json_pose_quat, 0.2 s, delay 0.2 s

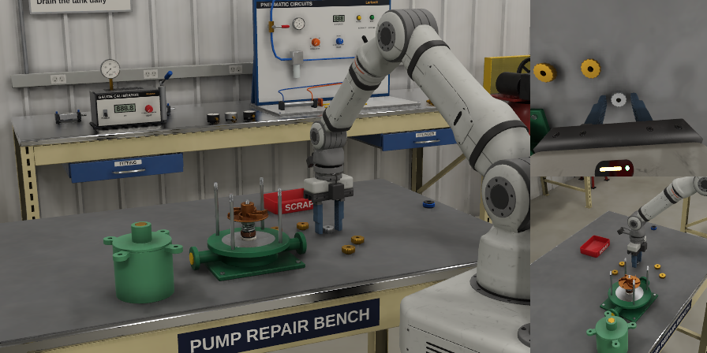R 654 -144 16, 0 0 -100, -23 -97 0, 44. Camera -557 1069 544, 74 -63 -23, -65 -76 -2
{"arm": {"position": [0.654, -0.144, 0.016], "rotation": [0.001, 0.993, -0.114, 0.000], "gripper": 0.044}}

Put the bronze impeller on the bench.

{"arm": {"position": [0.654, -0.144, 0.028], "rotation": [0.001, 0.994, -0.113, -0.001]}}
